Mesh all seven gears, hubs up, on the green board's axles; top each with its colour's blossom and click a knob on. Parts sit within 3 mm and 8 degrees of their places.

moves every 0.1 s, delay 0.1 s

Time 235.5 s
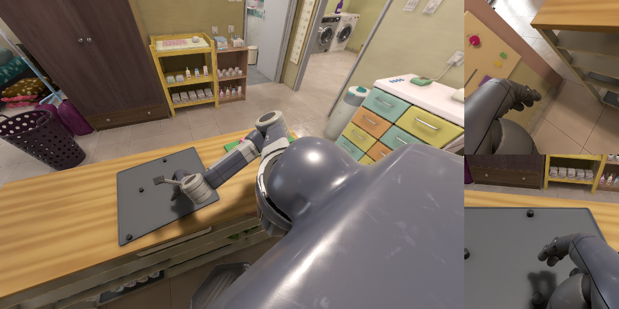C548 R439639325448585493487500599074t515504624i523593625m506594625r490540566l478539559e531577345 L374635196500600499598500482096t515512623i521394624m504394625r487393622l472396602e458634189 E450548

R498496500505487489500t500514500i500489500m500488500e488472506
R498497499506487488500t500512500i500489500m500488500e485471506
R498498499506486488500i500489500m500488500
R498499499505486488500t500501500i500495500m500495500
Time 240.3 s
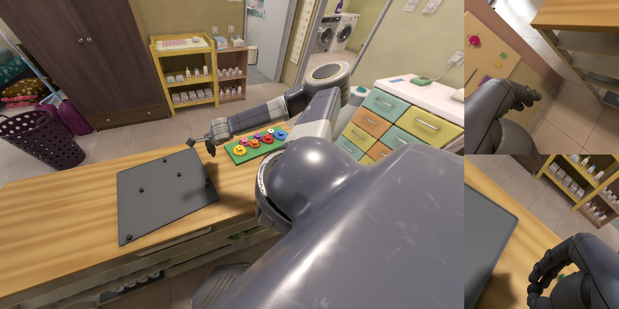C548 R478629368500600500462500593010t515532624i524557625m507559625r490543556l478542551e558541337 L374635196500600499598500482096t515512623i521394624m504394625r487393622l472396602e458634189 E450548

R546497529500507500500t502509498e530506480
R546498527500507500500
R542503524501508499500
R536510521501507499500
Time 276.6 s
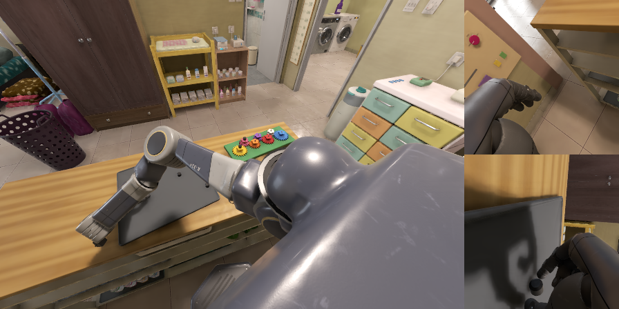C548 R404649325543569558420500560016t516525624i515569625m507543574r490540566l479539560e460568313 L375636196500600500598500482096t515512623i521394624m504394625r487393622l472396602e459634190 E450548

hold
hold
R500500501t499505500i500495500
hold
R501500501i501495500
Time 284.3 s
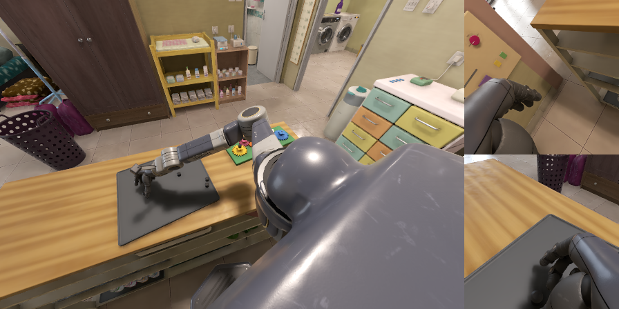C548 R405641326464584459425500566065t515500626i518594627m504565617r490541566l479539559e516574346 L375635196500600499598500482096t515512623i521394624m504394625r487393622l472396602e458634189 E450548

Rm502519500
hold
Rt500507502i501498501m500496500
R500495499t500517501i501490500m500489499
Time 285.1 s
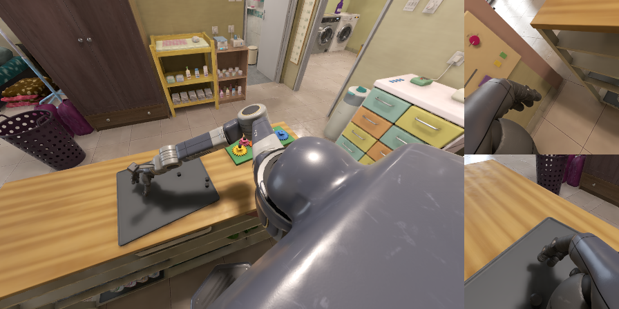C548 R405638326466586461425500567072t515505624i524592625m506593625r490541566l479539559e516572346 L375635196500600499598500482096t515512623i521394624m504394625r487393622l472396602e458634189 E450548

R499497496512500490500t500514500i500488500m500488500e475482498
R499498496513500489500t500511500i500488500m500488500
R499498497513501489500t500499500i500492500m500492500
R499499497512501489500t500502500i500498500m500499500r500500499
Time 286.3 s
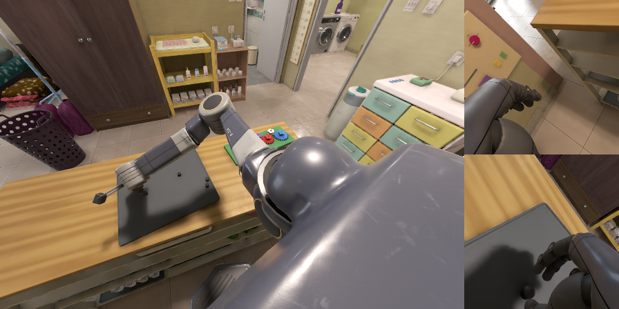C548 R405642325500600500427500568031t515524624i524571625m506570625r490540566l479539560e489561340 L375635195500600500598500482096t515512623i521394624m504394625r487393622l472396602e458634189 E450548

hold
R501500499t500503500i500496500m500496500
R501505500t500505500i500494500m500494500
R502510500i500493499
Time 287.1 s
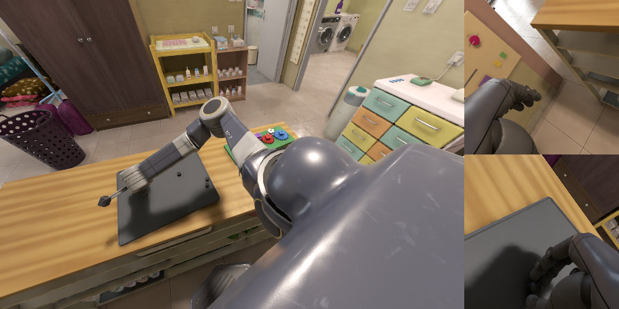C548 R405648325500600500427500568015t515531624i524560626m506561626r490540566l479539560e489564340 L375635196500600500598500482096t515512623i521394624m504394625r487393622l472396602e458634189 E450548

R501500500t500499500i500494500m500494500
Rt500503499i500498499m500498499l500500499
Rt501509497i499498498m500498497r500500498l500500498
Rt501515496i499498498m500497497r500500497l501500497
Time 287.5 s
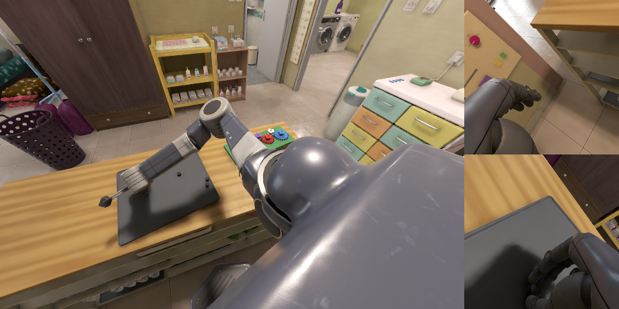C548 R405648325500600500427500568012t515530625i524556626m506557626r490540566l479539560e489565340 L375635196500600500598500482096t515512623i521394624m504394625r487393622l472396602e458634189 E450548

Ri499496498
Rt501511497i499494498m500495498r500500497l501501497
Rm500494498r500500497
Rl500500498
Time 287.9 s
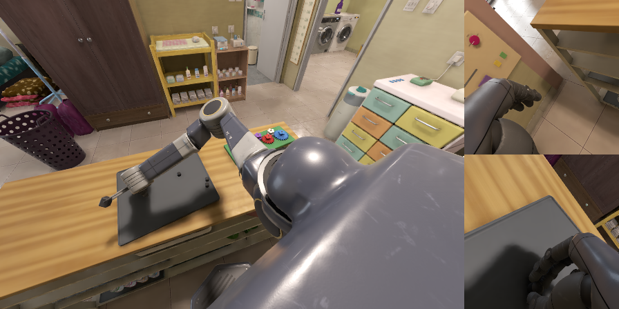C548 R405648325500600500427500568010t516533624i524558625m506559625r490540563l479540556e489565340 L375635196500600500598500482096t515512623i521394624m504394625r487393622l472396602e458634189 E450548

Rr500500497l500500498
hold
Rr500500497l500501498
R501493500
R501485500e500488501
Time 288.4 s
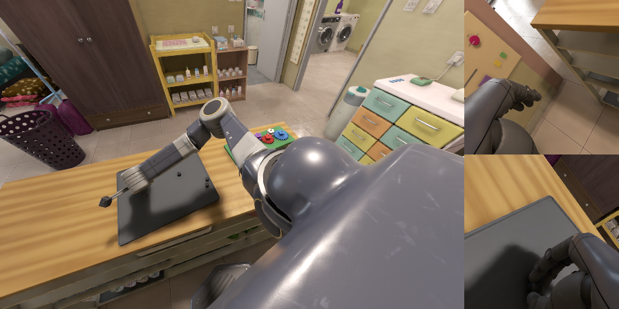C548 R405648325500600500427500568010t516533624i524558625m506558625r491540559l479540553e489565340 L375635196500600500598500482096t515512623i521394624m504394625r487393622l472396602e458634189 E450548

R501472500r499501498l500501498 Le500499500
R502461500
R512459507500501500500
R524464516500504500500r500502499
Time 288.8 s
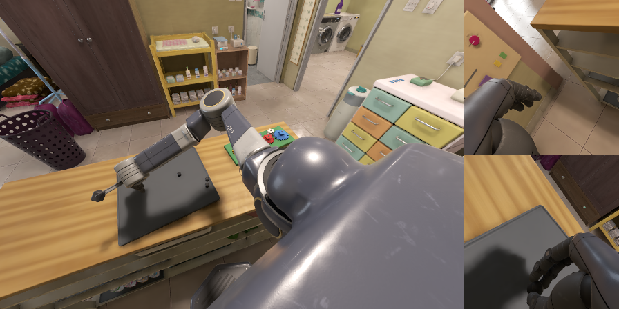C548 R405637325500600500427500568010t516533624i524558625m507558625r490541557l478541551e491557341 L375635196500600500598500482096t515512623i521394624m504394625r487393622l472396602e458634189 E450548

R534477524500506500500e535481511
R540492529500507500500e538487510
R543499531500507500500e542492509
R544500531500507500500e544496507
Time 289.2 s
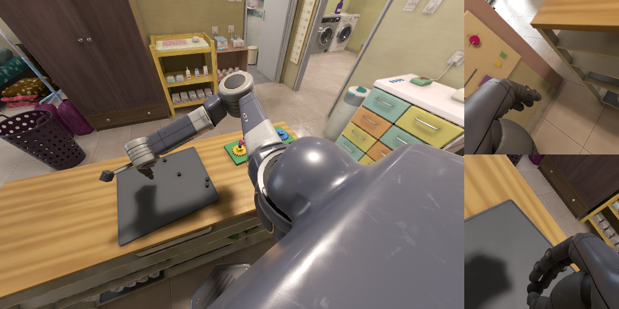C548 R418627335500600500432500574010t516533624i524558625m507558625r490543556l478541551e505549345 L375635196500600500598500482096t515512623i521394624m504394625r487393622l472396602e458634189 E450548

R544500530500508499500e543495504
R544500530500508499500e542495501
R544499529500508500500e542493498
R545499529500508500500e542493495
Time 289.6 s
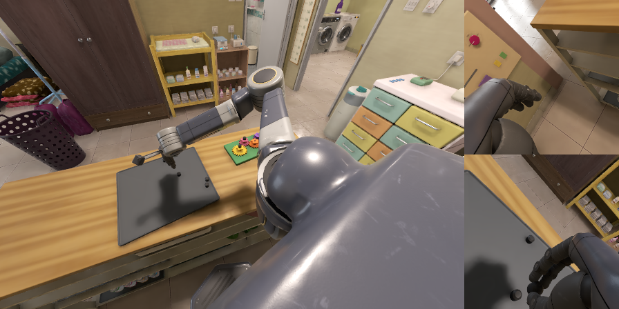C548 R437627349500600500441500581010t516533624i524558625m507558625r490543556l478541551e524547347 L375635196500600500598500482096t515512623i521394624m504394625r487393622l472396602e458634189 E450548

R545500528500507500500e540492492
R545500528500507500500
R546499527500508499500
R546499527500508499500e534494487
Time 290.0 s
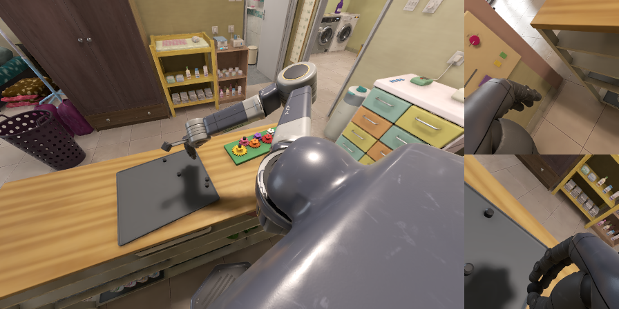C548 R457627361500600500451500587010t516533624i524558625m507558625r490543556l478541551e543544344 L375635196500600499598500482096t515512623i521394624m504394625r487393622l472396602e458634188 E450548

R546499526500508500500e532493485
R546499525500508500500e532492483
R547500525500508500500e530494482
R547499525501507500500e526494482
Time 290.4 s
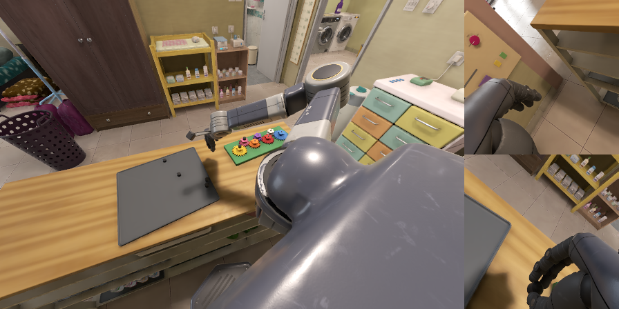C548 R477627373500600500462500592010t516533624i524558625m507558625r490543556l478541551e558541337 L374635195500600499598500482096t515512623i521394624m504394625r487393622l472396602e458634189 E450548

R547499523501507500500e523494482
R547499523500508500500e520495483
R547499523500508500500e521501483
R548499522500508499500e521504483
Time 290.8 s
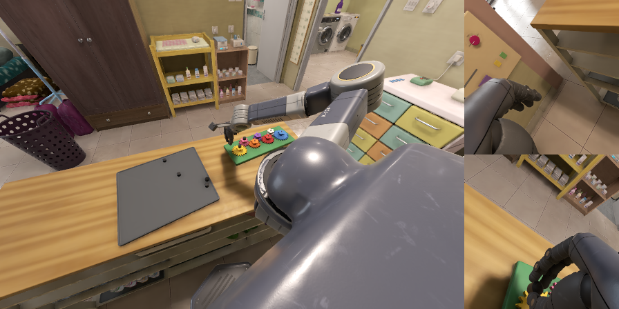C548 R498627384500600500473500596010t516533624i524558625m507558625r490543556l478541551e569539329 L374635196500600499598500482096t515512623i521394624m504394625r487393622l472396602e458634189 E450548

R548500521500507500500e516502485
R548500521500507500500e513501487
R543506519501507500500e510504491
R536513516501506500500
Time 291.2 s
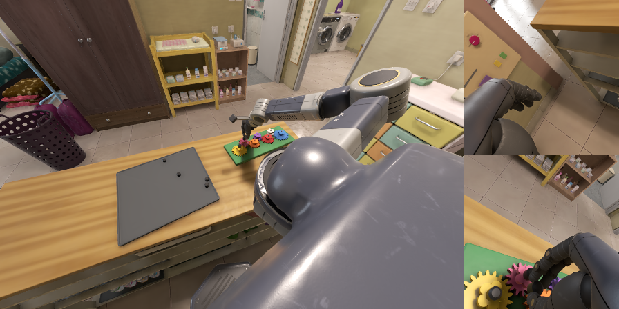C548 R519627394500600500484500599010t516533624i524558625m507558625r490543556l478541551e576540322 L374635196500600499598500482096t515512623i521394624m504394625r487393622l472396602e458634189 E450548

R522516509500504500500
R508514502
R501509499
hold
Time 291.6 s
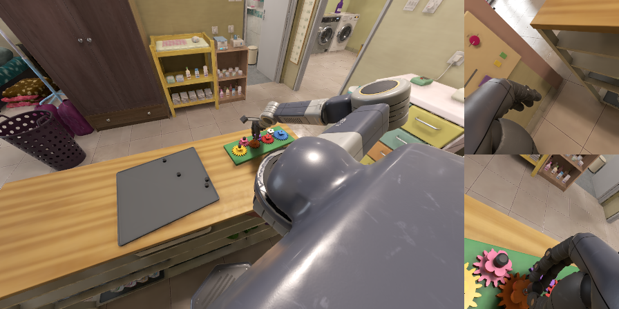C548 R529634399500600500490500599010t516533624i524558625m507558625r490543556l478541551e578545321 L374635196500600499598500482096t515512623i521394624m504394625r487393622l472396602e457634189 E450548

hold
hold
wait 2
R499498498
hold
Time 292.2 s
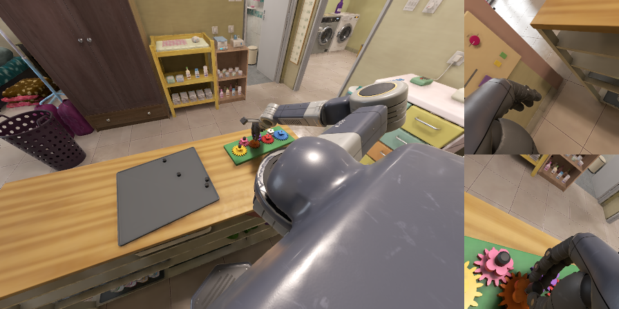C548 R529635399500600500490500599010t516533624i524558625m507558625r490543556l478541551e578545321 L374635196500600499598500482096t515512623i521394624m504394625r487393622l472396602e458634189 E450548

hold
hold
R500500499
R500501500
R500503500
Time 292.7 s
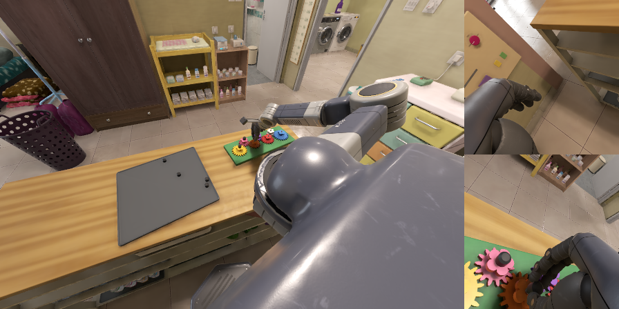C548 R529635399500600500490500599010t516533624i524558625m507558625r490543556l478541551e578545321 L374635196500600499598500482096t515512623i521394624m504394625r487393622l472396602e458634189 E450548

R500504499
R500504498
R500503499
R500503499
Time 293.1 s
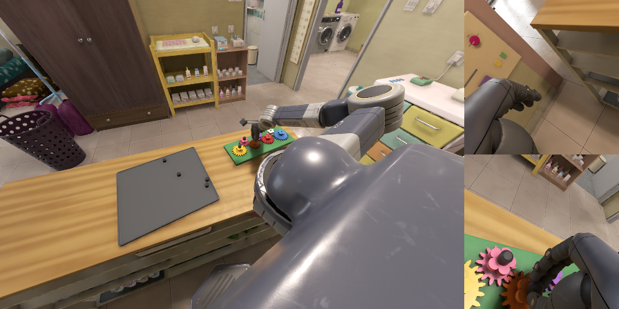C548 R529637399500600500490500599010t516533624i524558625m507558625r490543556l478541551e578547322 L374635196500600499598500482096t515512623i521394624m504394625r487393622l472396602e458634189 E450548

hold
hold
hold
Rt501506498i499497499m500496498
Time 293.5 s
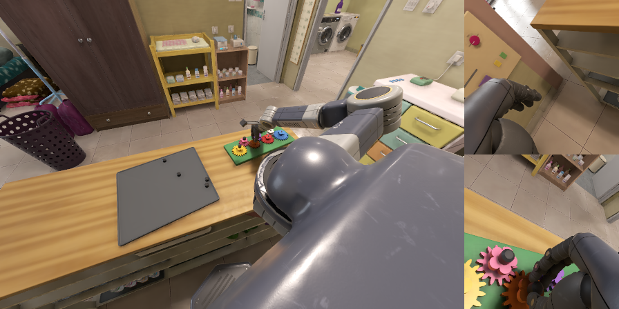C548 R528637399500600500490500599010t516533624i524558625m507558625r490543556l478541551e578548322 L374635196500600499598500482096t515512623i521394624m504394625r487393622l472396602e458634189 E450548

R500498499t500501500i500499500m500499500
Rt500499500i500501500m500501500
Rt500498500i500503500m500503500
Rt500497500i500504500m500504500
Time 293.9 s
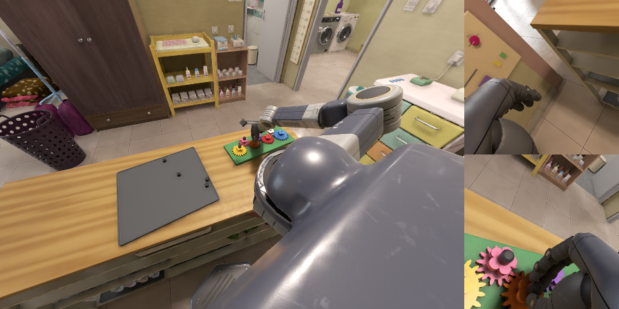C548 R528637399500600500490500599013t515531624i524559625m507559626r490543556l478541551e578548322 L374635196500600499598500482096t515512623i521394624m504394625r487393622l472396602e458634189 E450548

Rt500497500i500504500m500504500
R501498498i500504500m500504500r500499502l500499501
R501493498t500494500i500508500m500508500r500499504l500499503e498492500
R499486498t500496500l500499503
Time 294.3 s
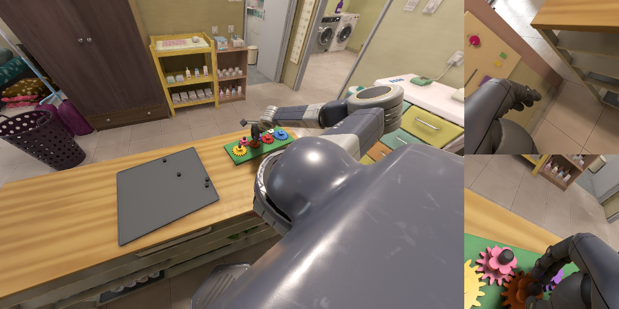C548 R529637399500600500490500599021t515528624i524564625m507564626r490542557l478541551e578547322 L374635196500600499598500482096t515512623i521394624m504394625r487393622l472396602e458634189 E450548

R487478496500498500500r500499506l501499506
R474473493500496500500t500499500l501499504
R460480489500495500500i499501500r500499505l500500503
R451492487500494500500r500500502l500500502e482496517
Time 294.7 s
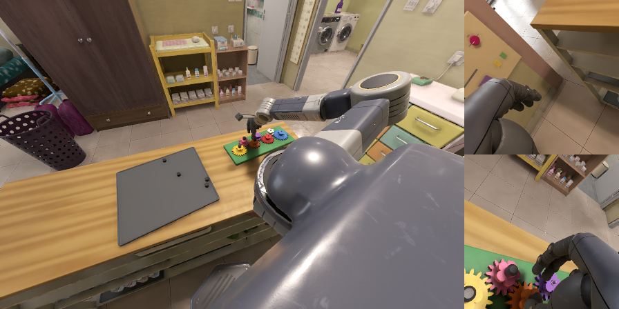C548 R521627397500600500486500599031t515524624i524570625m507570626r490541563l479539557e576541322 L374635196500600499598500482096t515512623i521394624m504394625r487393622l472396602e457634189 E450548

R447498486500493500500r500500502e477499521
R446499486500493500500e477504521
R446499486500493500500l500500501e473505522
R446499486500493500500e470505522
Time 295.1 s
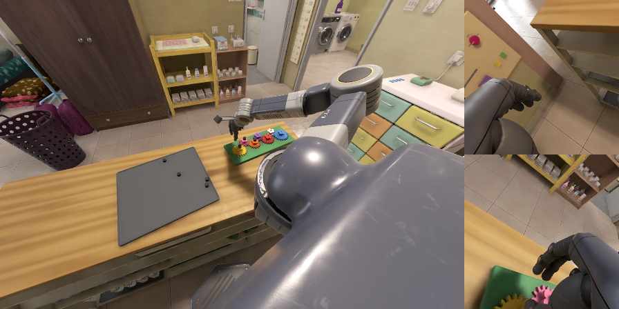C548 R498627392500600500476500597031t515524624i523570625m507570626r490541566l478539559e568541330 L374635196500600499598500482096t515512623i521394624m504394625r487393622l472396602e458634189 E450548

R446499486500493500500e469506521
R446499486500493500500e466507520
R446499486501492500500e465506518
R446500486500492501500e463507516
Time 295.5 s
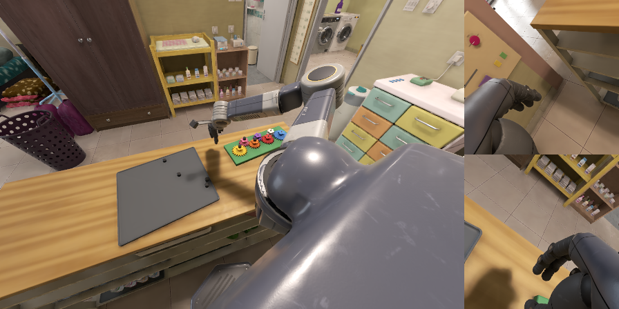C548 R474627386501600500465500594031t515524624i523570625m507570626r490541566l478539559e554543339 L374635196500600499598500482096t515512623i521394624m504394625r487393622l472396602e458634189 E450548

R447499486500493501500e461507514
R447499486500493500500e459508512
R446499486500493500500e458507509
R446499486501493500500e456508507 Le499501499
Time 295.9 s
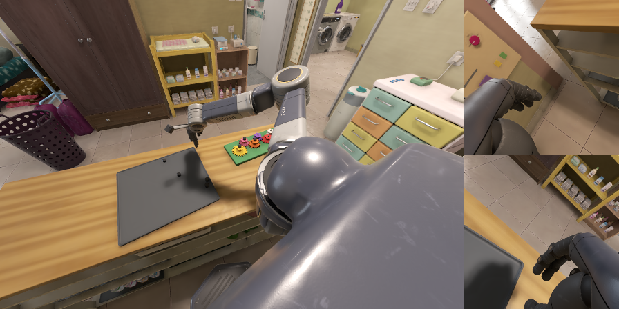C548 R450627380500600500455501589031t515524624i523570625m507570626r490541566l478539559e537546345 L374635195500600499598500482096t515512623i521394624m504394625r487393622l472396602e458634189 E450548

R446498486501493500500e456509504
R447499486500493501500e456508501
R448503486500493501500e456510498
R450508487500493500500e455514495
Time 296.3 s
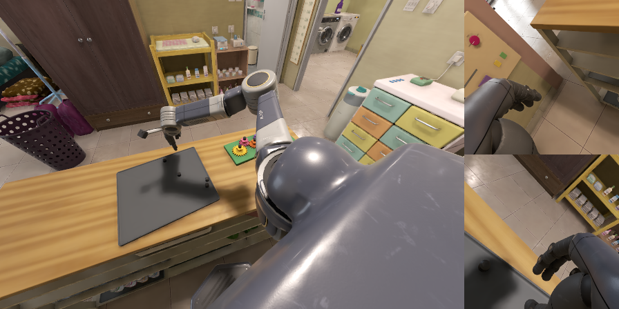C548 R426627375500600500446500584031t515524624i523570625m507570626r490541566l478539559e518550347 L375635196500600499598500482096t515512623i521394624m504394625r487393622l472396602e458634189 E450548

R462522490500494500500
R477534494
R491532497501499501500
R499522499
